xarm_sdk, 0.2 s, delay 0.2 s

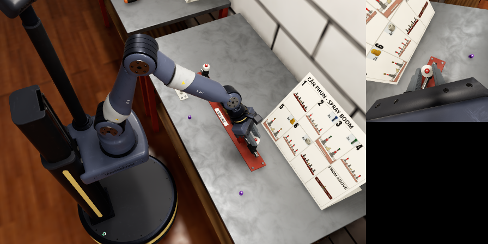R 536 -279 126, 38 -45 -81, -77 -64 0, 29. Base. Camera 57 -695 1130, 22 50 -84, 92 -40 0
arm.set_servo_cartesian([535.7, -279.2, 125.9, -180.0, -36.2, -50.1])
arm.set_gripper_position(221)
base.move(0.0, 0.0, 0.0)

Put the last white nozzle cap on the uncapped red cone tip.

arm.set_servo_cartesian([535.8, -279.9, 123.6, -180.1, -35.8, -50.5])
arm.set_gripper_position(328)
base.move(0.1, -0.2, 0.0)
